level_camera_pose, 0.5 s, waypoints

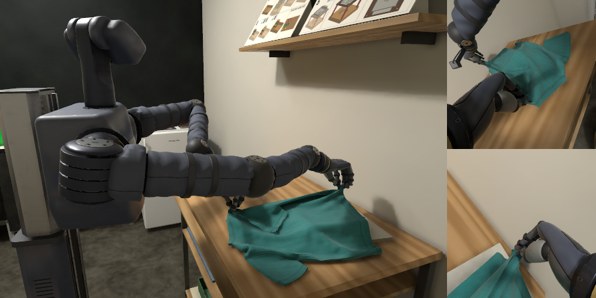R 409 388 947, 44 89 10, 69 -41 60, 0, tips 15 44 124, 22 50 125, 5 51 126, -13 47 121, -28 49 109. L 27 427 858, 9 100 2, -96 8 25, 0, tips 12 -44 124, 21 -51 126, 4 -48 124, -12 -47 122, -28 -49 109. Base. Camera 1300, 0 26 97, 100 1 0
R602597487544589510569459560000t500500500i500500500m500500500r500500500l500500500 L507607464509600502404508525000t500500500i500500500m500500500r500500500l500500500 B500500500

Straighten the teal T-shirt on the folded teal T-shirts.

R602598488t506537478i496477488m500486492l500501500 L507608466508600501403508524000t508460476i497525488m501507496l500499500
